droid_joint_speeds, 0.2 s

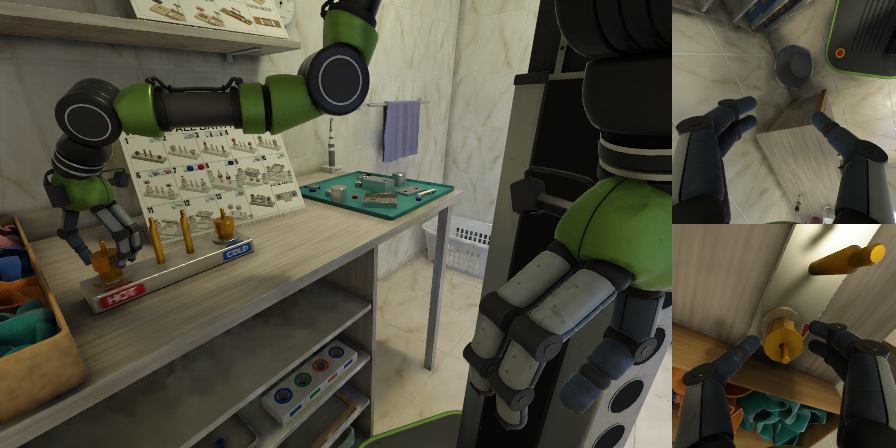R joints 0 15 75 -19 -58 -148, 611 -245 77, -5 2 -100, -89 45 5, 54, tips 0 -36 145, 12 35 146, -12 35 146. L joints 0 -44 136 0 -110 0, 210 220 133, 38 0 -93, -93 0 -38, 60, tips 0 39 145, 12 -38 146, -12 -38 146. Torso joints 768. Base. Camera 382 331 314, -27 -89 -36, -95 30 -2

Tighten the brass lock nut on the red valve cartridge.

[0.04, -0.03, 0.05, 0.27, 0.08, -0.46, 0.57, 0.000, 0.000, 0.000, 0.000, 0.000, 0.000, 0.000, 0.000, 0.000, 0.00, 0.00, 0.00, 0.00, 0.00, 0.00, 0.52, 0.000, 0.000, 0.000, 0.000, 0.000, 0.000, 0.000, 0.000, 0.000, 0.000, 0.000, 0.000, 0.00]
